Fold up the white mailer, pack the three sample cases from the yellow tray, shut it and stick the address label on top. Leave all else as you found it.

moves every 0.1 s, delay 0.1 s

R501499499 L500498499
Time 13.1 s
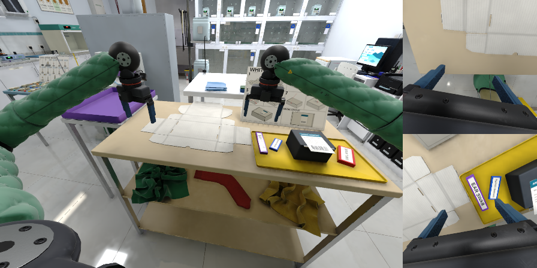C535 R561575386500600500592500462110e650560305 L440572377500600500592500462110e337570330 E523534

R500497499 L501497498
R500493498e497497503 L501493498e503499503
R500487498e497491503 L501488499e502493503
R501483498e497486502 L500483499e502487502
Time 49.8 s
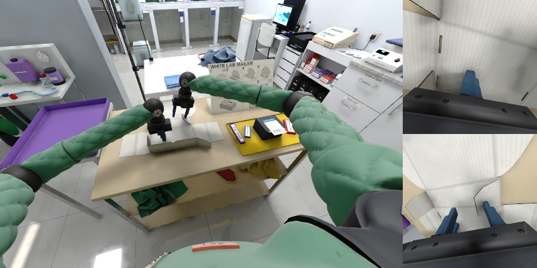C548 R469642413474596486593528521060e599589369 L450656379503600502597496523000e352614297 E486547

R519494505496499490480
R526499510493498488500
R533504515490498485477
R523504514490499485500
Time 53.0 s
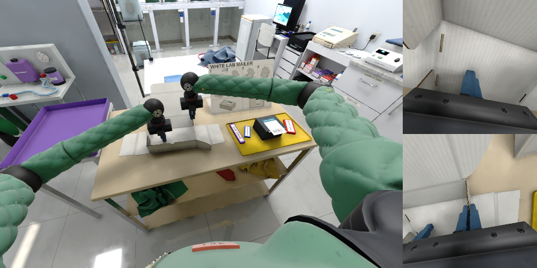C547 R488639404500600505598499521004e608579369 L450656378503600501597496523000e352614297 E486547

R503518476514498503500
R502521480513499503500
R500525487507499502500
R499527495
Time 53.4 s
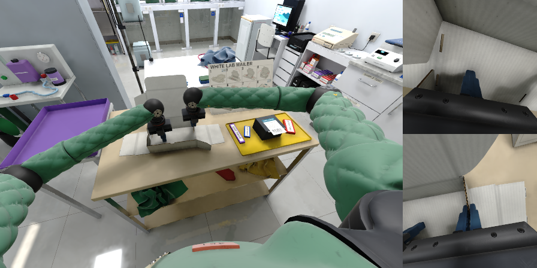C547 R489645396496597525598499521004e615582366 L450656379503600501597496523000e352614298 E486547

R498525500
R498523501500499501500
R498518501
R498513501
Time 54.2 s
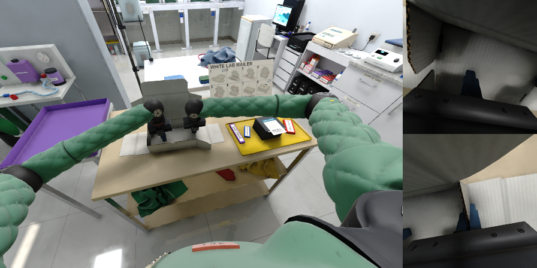C547 R489655395495596526598500521003e616588364 L450656380503600501597496523000e352614298 E486547

R499514498
R499516498
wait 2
L499497499
L498479499e498490506
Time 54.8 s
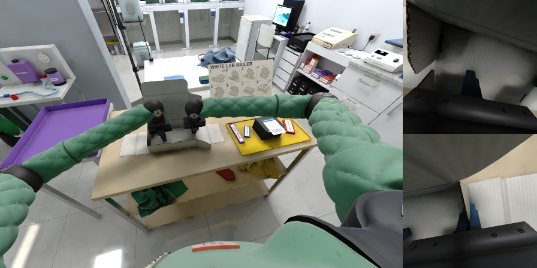C547 R489655396495596526598500521003e616588364 L449656380503600501597496523000e352614299 E486547

L496460498e494482507
L492450497
L484452496500501499500
L474457496500501499540
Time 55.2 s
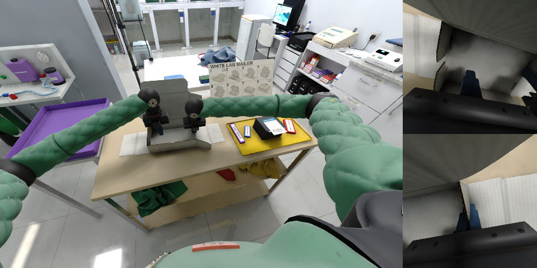C547 R490655395495596526598500521003e616587363 L447640378503600501597496523000e350608299 E486547

L464470495500501499540
L457482494500501499540
L452490493500501499540
L451496493500501500533e474489471
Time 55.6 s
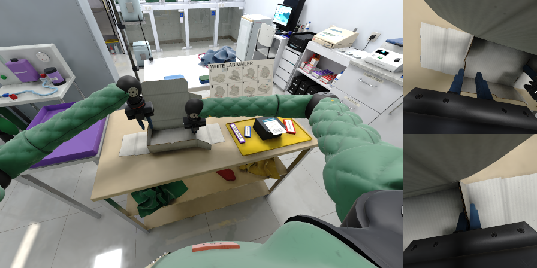C547 R490655395495596526598500522003e616587363 L432628376505600501598495522038e341601293 E486547

L451503493500501500500e476491470
L454509494500501499500e480496470
L457519494e483500470
L462529494500501500500
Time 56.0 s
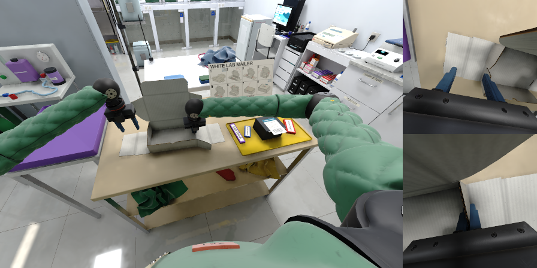C547 R490655395495596526598500522003e617587363 L412631374506600501598494520060e330597279 E486547

L471538495500501500500
L480542496
L491539498
L499533499
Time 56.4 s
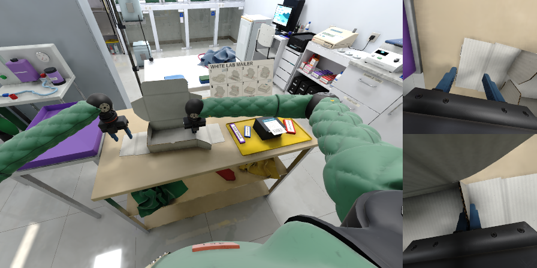C547 R490655395495596526598499522003e617587363 L400647372507600501598493519060e326600268 E486547

L503523500
L504512501
L507504501
L509500501500500501500
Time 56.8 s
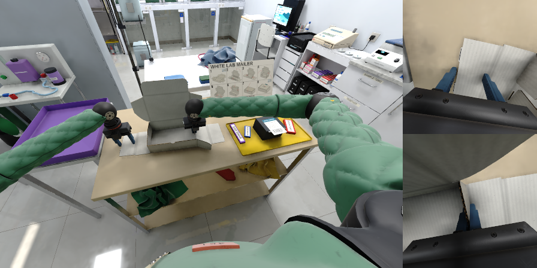C547 R490655395495596526598499522003e617587363 L401655372506600501598494520061e327604267 E486547

L509498501499501507500
L508495500498501512500
L509489501499500507500e507495519
L511485501500500497500
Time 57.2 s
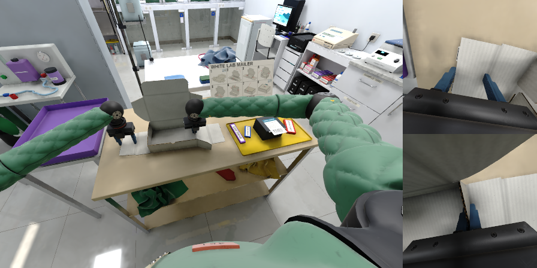C547 R490655395495596526598499521003e617587363 L403654373494600499598506519065e330603272 E486547

L512481501502500490500
L513480502502501488500
L516482502502501491500
L518484503501500495505
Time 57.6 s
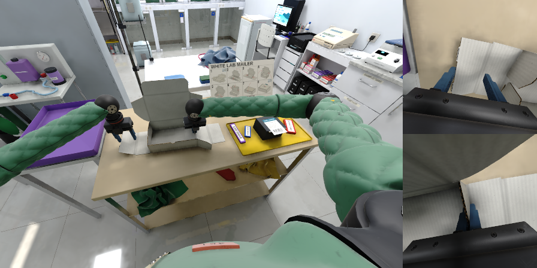C547 R490655395495596526598499522003e617587364 L405647373503600500598497519064e328601272 E486547

L521486504
L522488504501500497490
L519491503501500498460
L517497502500500498460
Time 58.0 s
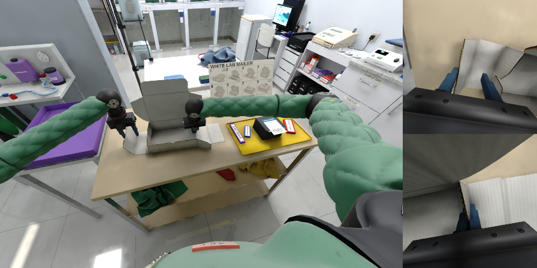C547 R490655395495596526598500522003e617587363 L412641374506600501598494519044e330601276 E486547

L504502500501500496479
L491504498501500495500
L489503497501500496500
hold
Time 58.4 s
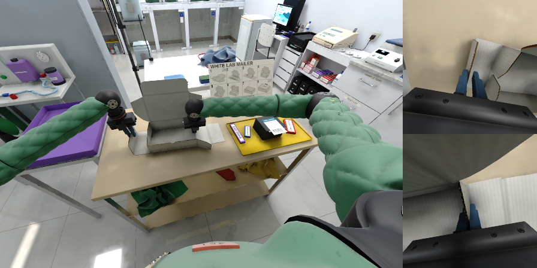C547 R490655395495596526598499522003e617587363 L412642374511599502598489519012e330602274 E486547

hold
L501499500500500500488
hold
hold
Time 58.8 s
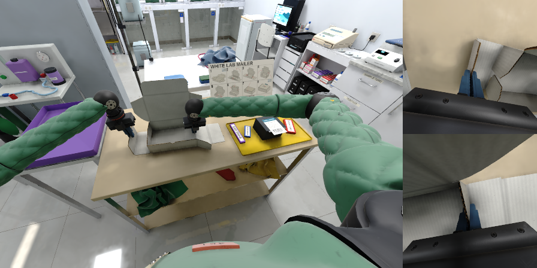C547 R490655395495596526598499522003e617587363 L411642374511599502598489519003e329602273 E486547

hold
hold
hold
L508485501499500503500
L514471502498500508500
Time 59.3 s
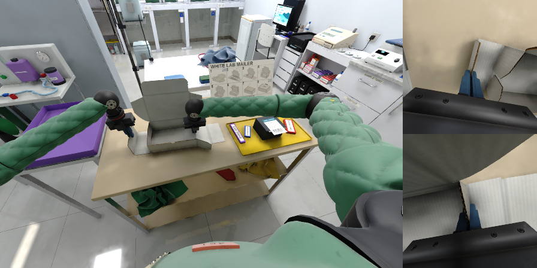C547 R490655395495596526598499522003e617587363 L411642374510599502598490519002e329602274 E486547

L524464504498500511500
L531467505498500512500e522486544
L536473507498500512500e524477548
L537480507499500511527e523464548
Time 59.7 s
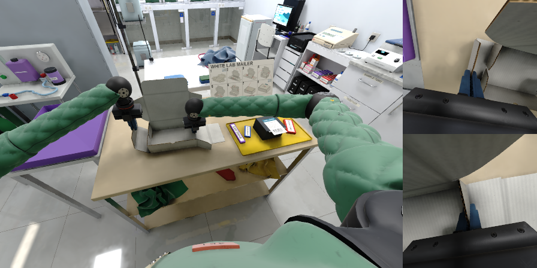C547 R490655395495597525598499521003e617587363 L420629376492600498598509519003e335596287 E486547

L526489505500500507500e515471532
L511496502e507491512
Le502501502
L497496499501500498500
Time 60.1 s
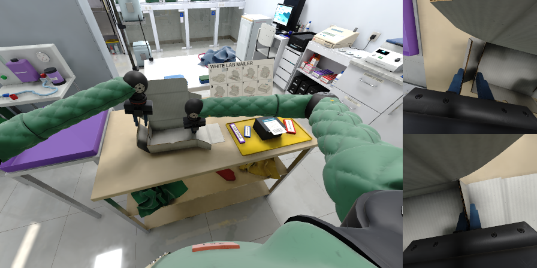C547 R489655395495597525598500522003e616587363 L428625377482598496596518519030e340586300 E486547

L485487497501500493500e483481486
L472478494502500487470e470478469
L460483492503500484500e464489454
L456499490503500484500e467504448
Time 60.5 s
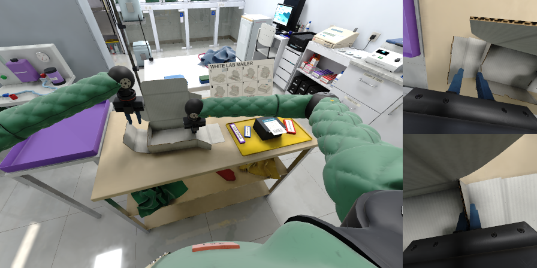C547 R490655395495597526598500522003e616587363 L420620375494600499598506519030e334580293 E486547

L457514491503500484500e472509448
L461524492503500484500
L468532494503500485500
L476537495503500485500
